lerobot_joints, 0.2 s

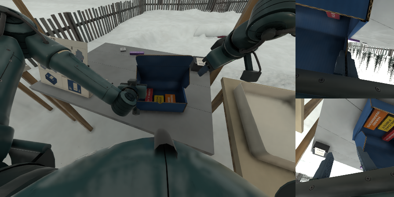R joints 138 46 -122 122 -91 67 41, 466 -180 242, 53 1 -85, -46 84 -28, 55. L joints 108 26 -130 133 -163 89 127, 477 108 132, 93 1 -38, -1 100 -2, 2. Torso joints 308. Base. Head 7 49. Camera 106 9 453, 65 8 -75, 13 -99 0
{"right_j1.pos": 137.9, "right_j2.pos": 45.9, "right_j3.pos": -121.8, "right_j4.pos": 122.2, "right_j5.pos": -91.4, "right_j6.pos": 66.6, "right_j7.pos": 41.1, "right_grip.pos": 50, "left_j1.pos": 108.1, "left_j2.pos": 26.2, "left_j3.pos": -129.5, "left_j4.pos": 132.9, "left_j5.pos": -163.3, "left_j6.pos": 88.7, "left_j7.pos": 127.5, "left_grip.pos": 2, "t1.pos": 308.4, "forward.pos": 0.0, "left.pos": 0.0, "turn_left.pos": 0.0, "pan.pos": 7.3, "tilt.pos": 48.9}

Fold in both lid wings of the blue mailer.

{"right_j1.pos": 134.9, "right_j2.pos": 40.4, "right_j3.pos": -118.0, "right_j4.pos": 106.1, "right_j5.pos": -78.3, "right_j6.pos": 71.5, "right_j7.pos": 13.8, "right_grip.pos": 50, "left_j1.pos": 107.9, "left_j2.pos": 26.3, "left_j3.pos": -129.7, "left_j4.pos": 132.9, "left_j5.pos": -164.1, "left_j6.pos": 88.9, "left_j7.pos": 128.0, "left_grip.pos": 0, "t1.pos": 308.3, "forward.pos": 0.0, "left.pos": 0.2, "turn_left.pos": 0.0, "pan.pos": 7.4, "tilt.pos": 48.9}
